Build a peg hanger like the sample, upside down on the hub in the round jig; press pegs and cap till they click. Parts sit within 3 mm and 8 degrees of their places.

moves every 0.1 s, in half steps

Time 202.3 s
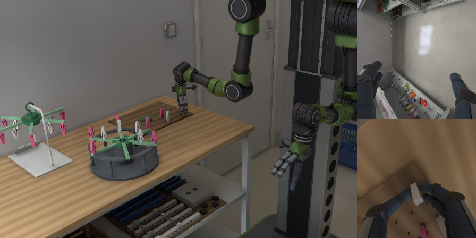C524 R491730792503599490527490404019t500481646i512517647m488517647e557678722 L578707575450571450551571549126t500575645i512426647m488426647e658676652

hold
hold
hold
Rt500506500i500495500m500494500
R500498500
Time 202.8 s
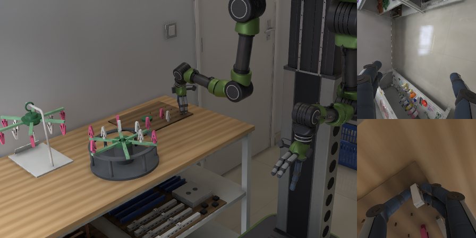C524 R491731792503599490527490404017t500482646i512516647m488516647e557678722 L578707575450571450551571549126t500575645i512426647m488426647e658676652

R500498500498500500500t500506500i500495500m500494500
Rt500502499i500499499m500498499
Rt500506497i500496498m500495498
Rt500502500i500497500m500498500
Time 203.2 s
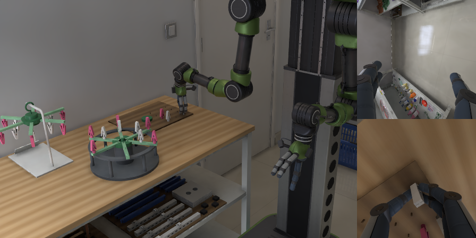C524 R491731792503599489527489404006t500488645i512512646m488510646e557678722 L578707575450571450551571549126t500575645i512426647m488426647e658676652

Rt500504499i500498500m500497499
R502494500t500508497i500494498m500495498
R502476498t500511494i500491496m500492496
R499452492500498502500t500508496i500492496m500495498
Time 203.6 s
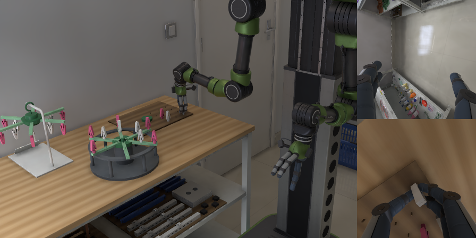C524 R491730792503599489527489404000t500492644i512511646m488506645e557678722 L578707575450571450551571549126t500575645i512426647m488426647e658676652

R487430465500492502500t500506498i500491497
R474418433502486500500t500504499i500492497m500499500
R459412402502480500500t500503500i500493498m500500501
R451412381500474500500t500504498
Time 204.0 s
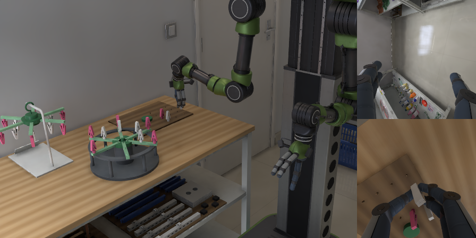C524 R487718784503600491532490406000t500491645i512511646m488506645e558678720 L578707575450571450551571549126t500575645i512426647m488426647e658676652

R445416366500472500500m500499500
R443422360500470500500t500504498i500495498
R442428356500468500500t500503499i500496498m500500499
R440432352498468502500t500502499m500501500
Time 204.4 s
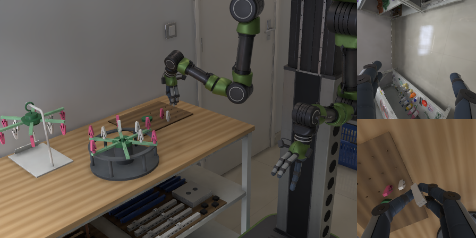C524 R478706763505600492547491412000t500491644i512511646m488506645e558678718 L578708575450571450551571549126t500575645i512426647m488426647e658676652

R440434352498468502500i500494498
R438436349498468500500t500503499
R438438349498468500500t500504499i500493498m500499500
R438438349498468500500
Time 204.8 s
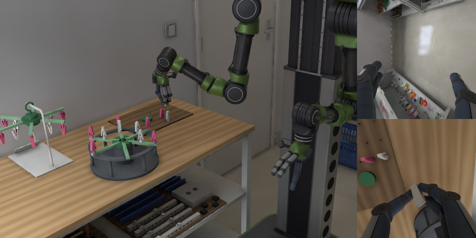C524 R468696739506600493561491421001t500491645i512511646m488506645e552678717 L578708575450571450551571549126t500575645i512426647m488426647e658676652

R438438349498468500500
R438438349498468500500i500495498
R438444349498468500500t500503499m500501500
R438452347498468500500t500502499i500496498
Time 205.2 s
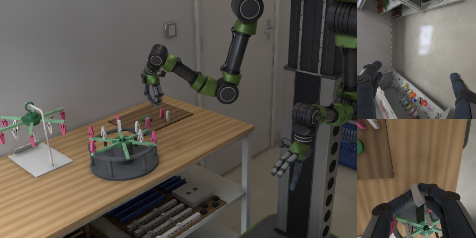C524 R458687716507600495574491433001t500491645i512511647m488506645e540675713 L578708575450571450551571549126t500575645i512426647m488426647e658676652

R437468345498466500500
R437484343498466500500t500501500
R435496343498466500500
R435502341498466500500t500503499i500495498m500499500
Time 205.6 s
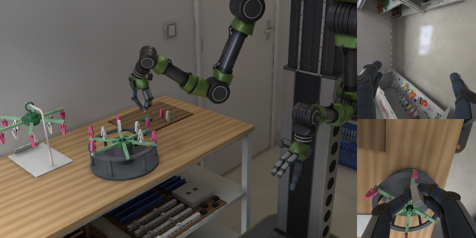C524 R448683692509600496585490448002t500490645i512511646m488507645e529671705 L578708575450571450551571549126t500575645i512426647m488426647e658676652

R435504341498466500500
R437510343498466500500
R442536354498468500500
R447564366496472502500i500496499
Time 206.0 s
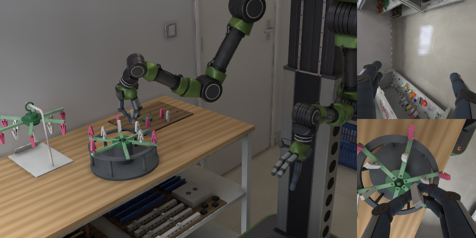C524 R438685667510599497593489464001t500490645i512511646m488506645e519664695 L578708575450571450551571549126t500575645i512426647m488426647e658676652

R456584391496476502500t500502499
R468588417496482502500
R479568448498488502500m500501500
R491546473
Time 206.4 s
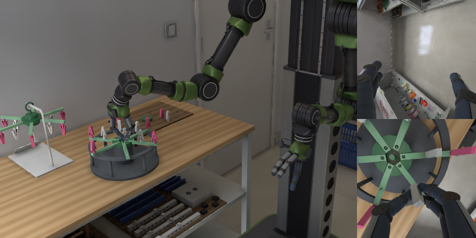C524 R432698652511599498596489475001t500490645i512511646m488506645e516661689 L578708575450571450551571549126t500575645i512426647m488426647e658676652

hold
hold
Rt500503499m500499500
hold
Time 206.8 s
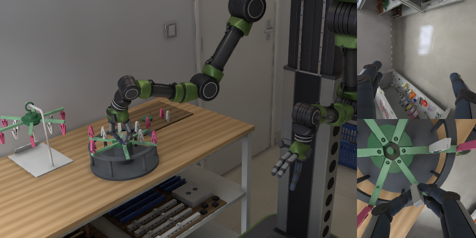C524 R431701650510599497597489476002t500490645i512511646m488507645e516661689 L578708575450571450551571549126t500575645i512426647m488426647e658676652

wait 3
R502498502
Rt500502499
hold
R502498502
hold
hold
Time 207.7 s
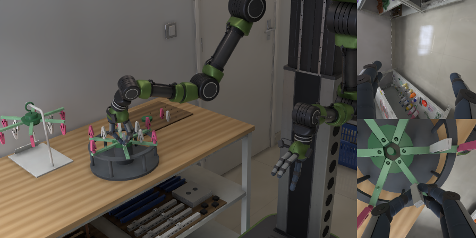C524 R431701651510599497597489476001t500490645i512511646m488506645e516661689 L578708575450571450551571549126t500575645i512426647m488426647e658676652

R504502500500504502500
R504506500498506504500
R504508500498506504500
R504508500500504502500
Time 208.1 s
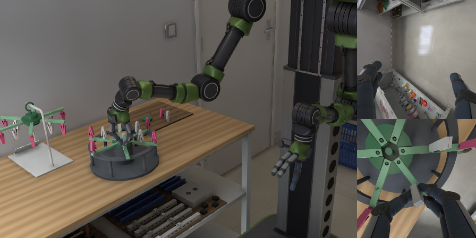C524 R431702651509600496596491474001t500490645i512511646m488506645e517662689 L578708575450571450551571549126t500575645i512426647m488426647e658676652

R502508500
R502510500
hold
hold
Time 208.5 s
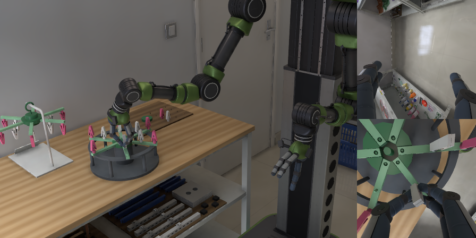C524 R431703650509600497596491473001t500490645i512511646m488506645e517662689 L578708575450571450551571549126t500575645i512426647m488426647e658676652

hold
hold
hold
R502506500
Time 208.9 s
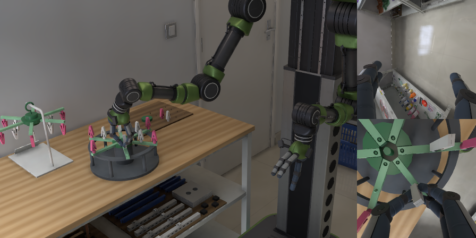C524 R431703650509600497596491473001t500490645i512511646m488506645e517662689 L578708575450571450551571549126t500575645i512426647m488426647e658676652

R502514500
R502518500
R504520502
R504522502t500503500i500495498
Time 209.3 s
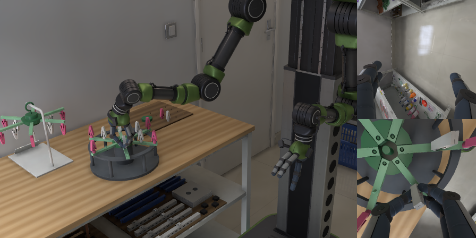C524 R431705650508600496596491473001t500491644i512510646m488506645e517662689 L578708575450571450550571549126t500575645i512426647m488426647e658676652

Rm500499500
R504514502t500503499i500495498m500498499
R504504502t500503499
R504494502t500502500m500499500
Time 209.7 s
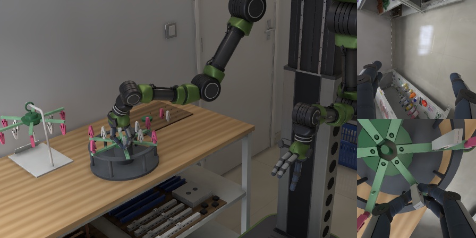C524 R431706650509600497596491473000t500491645i512510646m488506645e518662689 L578708575450571450551571549126t500575645i512426647m488426647e658676652

R504490502
R504490502
Rt500502499i500497499m500501500
hold
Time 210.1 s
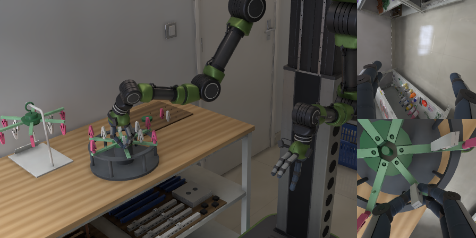C524 R431705651509600497596491473001t500490645i512511646m488506646e518662689 L578708575450571450551571549126t500575645i512426647m488426647e658676652

Rt500501499i500498500
Ri500498500
Rm500501500
hold
